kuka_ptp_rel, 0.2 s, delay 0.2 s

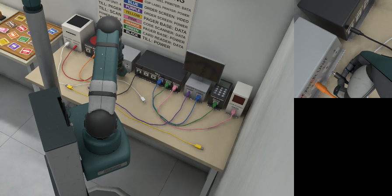R joints -63 52 101 1 125, 321 559 881, -14 81 -56, 51 -43 -74, 0, tips 20 36 106, 19 56 108, 6 45 63. Torso joints 712. Base. Camera -119 -630 2039, 33 59 -74, 90 -42 6

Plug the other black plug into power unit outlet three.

PTP_REL {A1 0.37, A2 0.16, A3 0.06, A4 -1.84, A5 -0.31}
GRIP(0.1)
